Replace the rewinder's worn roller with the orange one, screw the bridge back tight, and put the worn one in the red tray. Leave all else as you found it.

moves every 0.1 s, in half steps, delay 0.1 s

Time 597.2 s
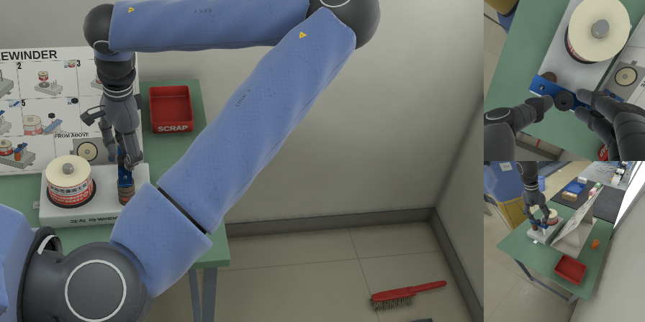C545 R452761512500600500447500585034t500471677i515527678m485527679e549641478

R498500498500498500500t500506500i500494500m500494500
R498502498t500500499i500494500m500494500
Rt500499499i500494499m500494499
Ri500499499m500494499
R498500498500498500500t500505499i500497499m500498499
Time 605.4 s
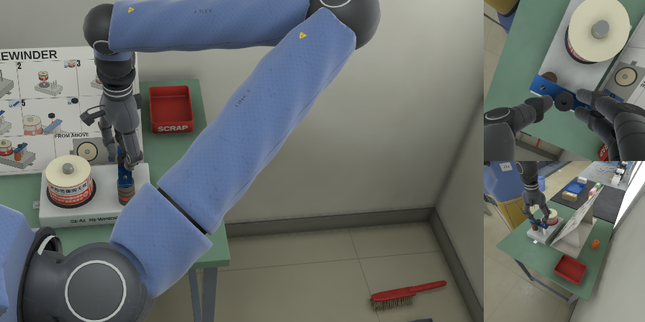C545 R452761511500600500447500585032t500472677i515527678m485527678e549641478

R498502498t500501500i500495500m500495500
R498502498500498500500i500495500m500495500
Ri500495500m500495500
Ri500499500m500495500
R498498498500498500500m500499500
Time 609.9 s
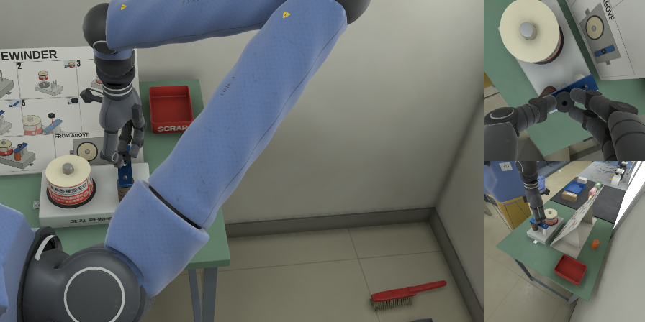C545 R452760511500600500537500593019t500476677i515518678m485517678e542626472

R505474503500506500500e509490482
R514474510500514500500e515494479
R532482521500530500500e527506479
R555490535500550500500e539518479
R573496547500564500500t500511496i500491497m500492497e547526478
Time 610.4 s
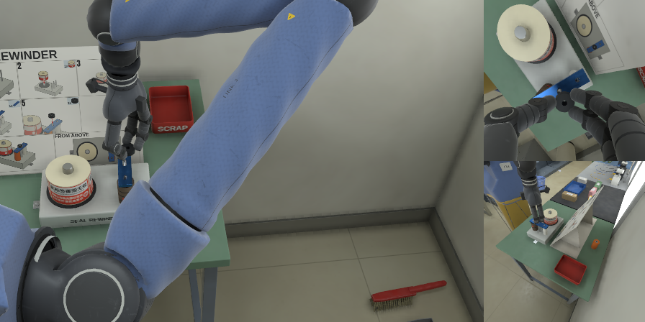C545 R455755514500600500548500588019t500476677i515518678m485517678e545625468

R584498553500572498500t500512495m500491496e547530478
R587498556500576498500t500514495i500489496m500489496e545530478
R582498555502576498500i500488496e539530481
R571510547502566498500t500514495m500489496e531530491
R554526533502550498500
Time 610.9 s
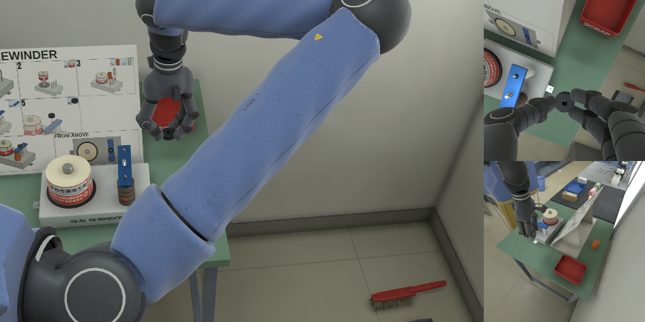C545 R478755528499600499591501541019t500477676i515518678m485517678e557632462

R534548521502530498500
R514570510502514498500
R502586502
R498590498e502546534
R498586498e508558533
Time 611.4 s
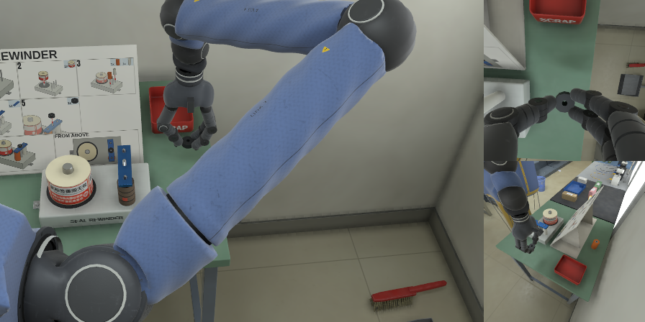C545 R486770534499600499599501515018t500477676i515518678m485517678e561642466

R495580497502500500500e523586531
R497566496e528592524
R500546498e524570512
R498526498t500510497i500492497m500492497e515544506
R495516497
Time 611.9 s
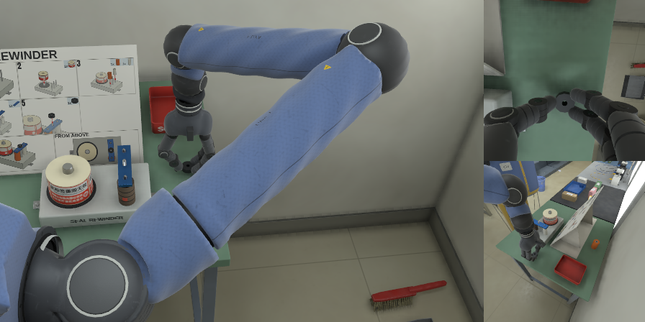C545 R487790534500600499599500515018t500477676i515518678m485517678e565660473

R495508497
R498502498
hold
Rt500512496i500491497m500491497
Rt500513495i500490496m500490496
Rt500507498i500495498m500495498
Rt500499500i500500501m500500501
Rt500498500i500502500m500502500
Rt500497500i500503500m500503500
Rt500497500i500504500m500504500
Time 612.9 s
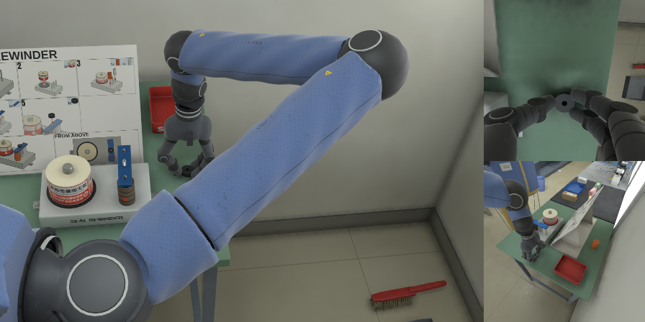C545 R486793534500600500599500515022t500475677i515519678m485518678e565662474

Rt500492500i500510500m500511500
Ri500511500m500512500
Rt500496500m500509500
Ri500504500
hold
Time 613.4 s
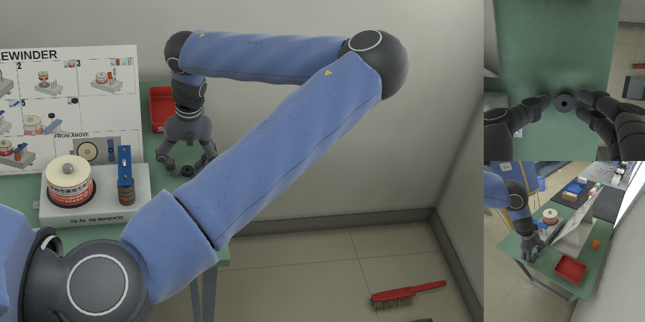C545 R486793534500600500599500515041t500467677i515530678m485530678e565663474

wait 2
R498490498
R498480498
R498458498
R500434498
R500412498e502458475
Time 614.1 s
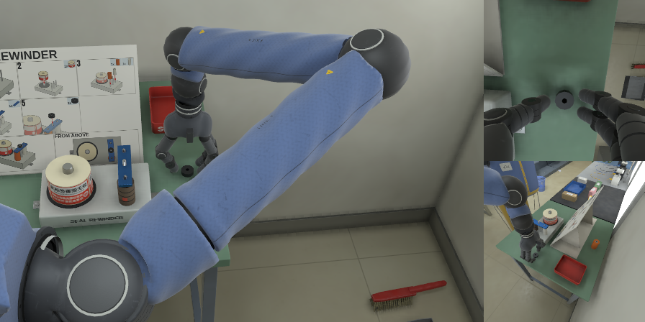C545 R486789534500600500599500516042t500467677i515531678m485531678e565661472

R498398498e497450472
R496396499e495450472
R493402497e494456477
R482420491e491462485
R464446478
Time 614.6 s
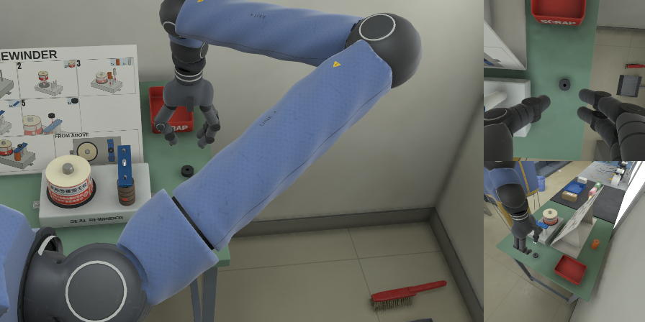C545 R486764534500600500599500516042t500467677i515531678m485532678e565648465

R445470463
R425486452
R413494444
R411498440e462484529
R415498443
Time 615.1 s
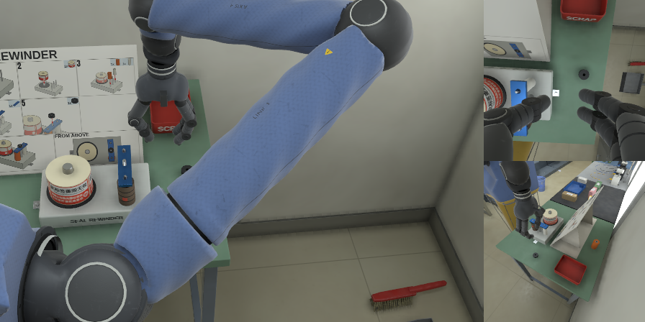C545 R470756524500600500599500516042t500467677i515531678m485532678e559642468

R420498449
R436510458
R459526472
R479538485
R491542493
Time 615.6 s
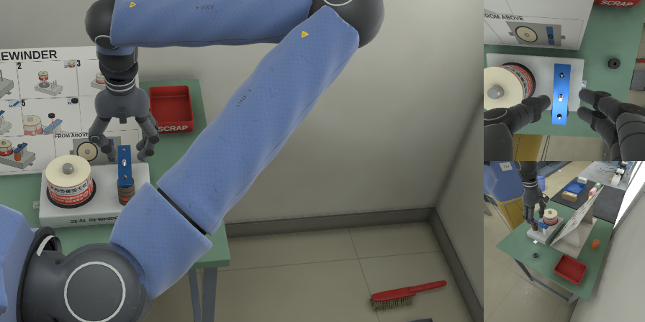C545 R453759512500600500599500515042t500467677i515531678m485532678e549639476

R495534497e502520512
R498526498
R498514498
hold
hold
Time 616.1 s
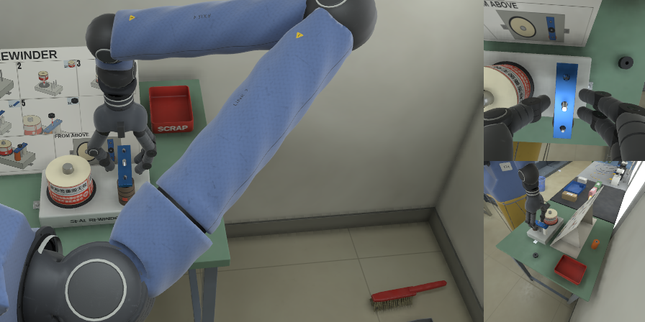C545 R452768511500600500599500516042t500467677i515531678m485532678e548643480

hold
Rt500505500i500495500m500495500
hold
Rt500505500i500495500m500495500
Rt500505500i500495500m500495500
Rt500505500i500495500m500495500
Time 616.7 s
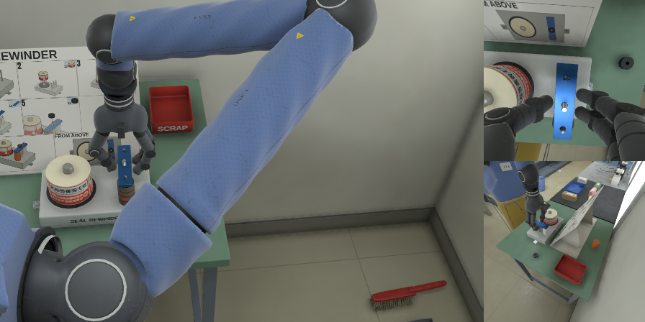C545 R452768511499600500599501516033t500471677i515527678m485527678e549644480

Rt500505500i500495500m500495500
Rt500501500i500499500m500499500
Rt500506497i500496498m500495498
Rt500512496i500491497m500491497
Rt500515494i500489496m500489496
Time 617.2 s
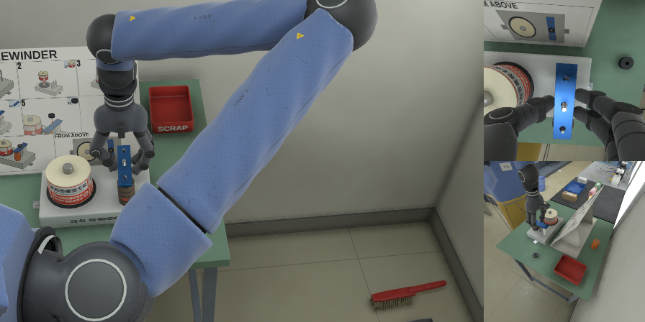C545 R452768511499600500599501516026t500475677i515524678m485524678e549644480

hold
Rt500514495i500488496m500488496
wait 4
R498492498
R498482498
R498474498
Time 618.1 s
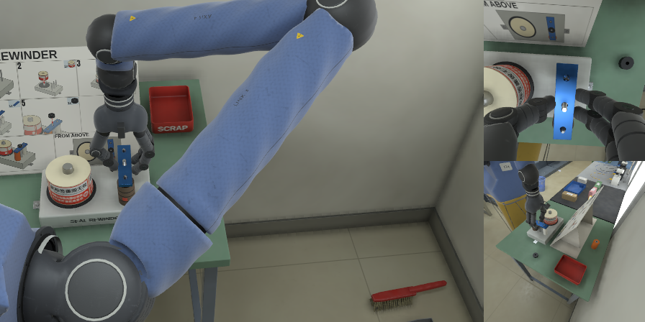C545 R452767511499600500599501516025t500476676i515523678m485523678e549644480

R498466498
R491466497
R481470495
R460478493500500498500
R435488489e448482531
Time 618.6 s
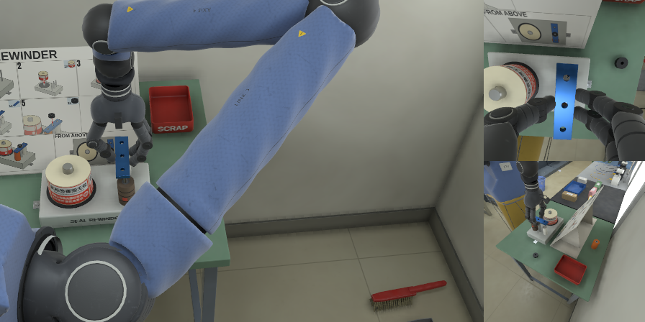C545 R450760511499600500599501515025t500476676i515523678m485523678e548640478

R414496486e432484544
R404498484e425488549
R408498483e428494545
R422500485e439498537
R443508489
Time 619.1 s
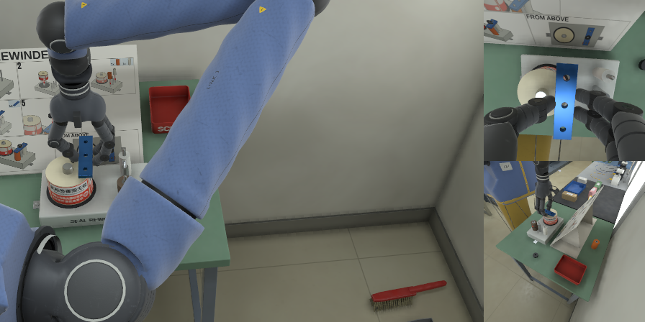C545 R429759508501600500599499516025t500476676i515523678m485523678e529635489

R466520493
R485524496
R496518499
R498510498
hold
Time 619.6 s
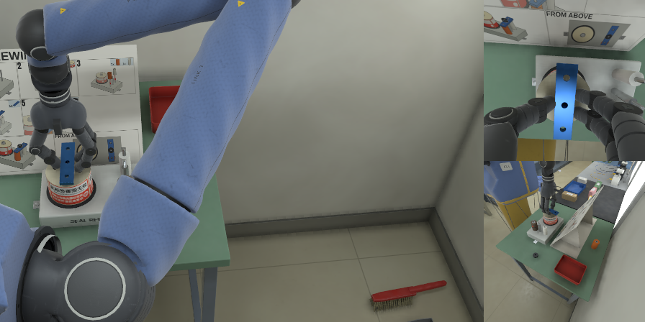C545 R421764507500600500599500515025t500476676i515523678m485523678e521637495

hold
Rt500510496i500491497m500491497
R498498498t500504499i500497499m500497499
Rt500499500i500501500m500501500
Rt500498500i500502500m500502500
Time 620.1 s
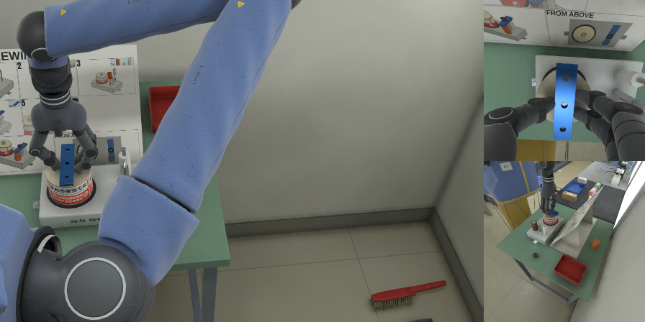C545 R421764507500600500599500516026t500475676i515524678m485524678e521638495

Rt500497500i500503500m500503500
Rt500496500i500504500m500504500
Rt500491500i500508500m500508500
Rm500507500
Ri500505500
hold
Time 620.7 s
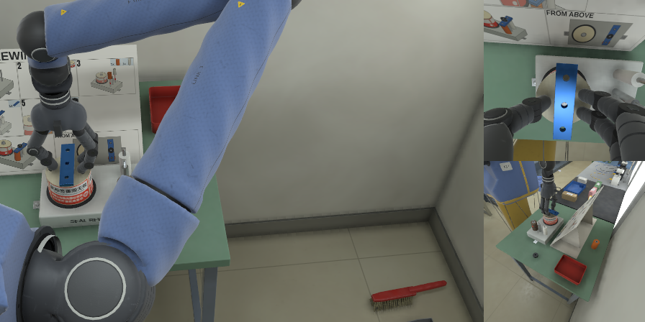C545 R421764507500600500599500516043t500466676i515532678m485532678e521638495

Rm500501500
hold
R498496498
R498484498
R500472498
R503462495
R513460494
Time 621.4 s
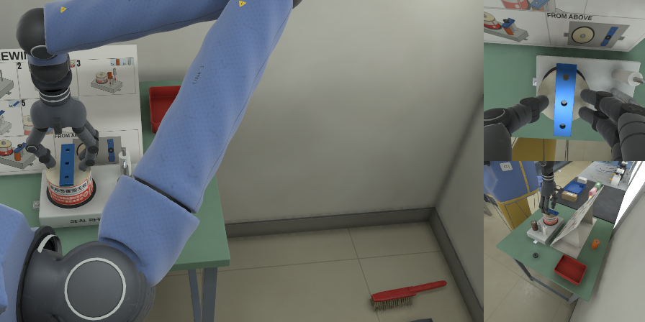C545 R421762507500600500599500516047t500464676i515534678m485534678e522636494

R537472492e545486464
R565488487e568498456
R588496481e589512449
R600498479e600518441
R596502480e591520440
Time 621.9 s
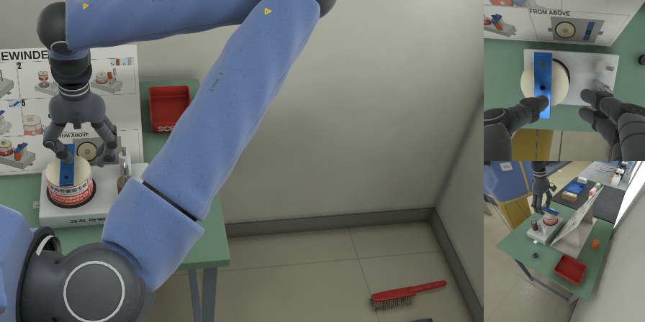C545 R434756504500600500599500516047t500464676i515534678m485534678e536634483

R578510483e575522451
R549530488e545530480
R523552494e520538509
R506560497e506540523
R500554498e502538524
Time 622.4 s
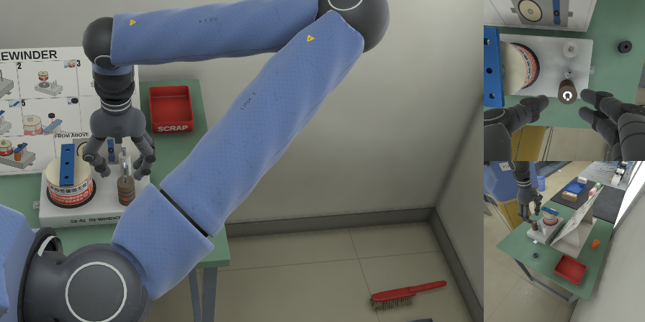C545 R452763501499600500599501516047t500464676i515534678m485534678e551641475

R499540496e503530518
R499526496e504522512
R498512498e505512503
hold
hold
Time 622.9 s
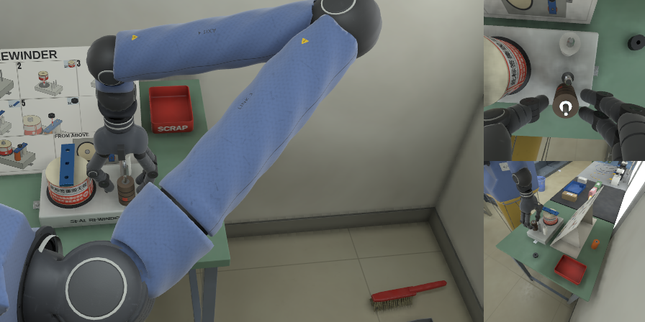C545 R453773500500600500599500515047t500464676i515534678m485534678e551647480

hold
R498498498t500504500i500496500m500496500
Rt500505500i500495500m500495500
Ri500495500m500495500
Rt500505500i500495500m500495500
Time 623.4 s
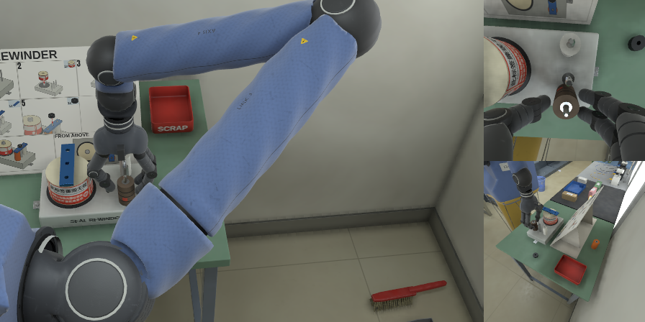C545 R453773501500600500599500516040t500468676i515530678m485530678e551647480

Rt500504500i500495500m500495500
Rt500504500i500495500m500495500
Rt500504500i500495500m500495500
Rt500499500i500500499m500495500
Rt500503499i500498499m500498499
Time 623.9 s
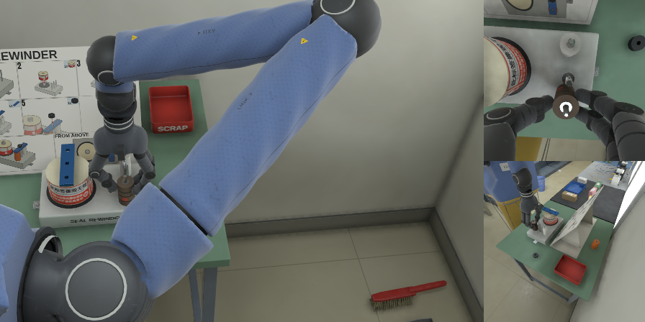C545 R453773501500600500599500516030t500473677i515525678m485525678e551647480

Rt500509497i500494498m500494498
Rt500514496i500490498m500492497
Rt500510497i500492498m500493498
Rm500492497
Rt500510497i500492498
hold
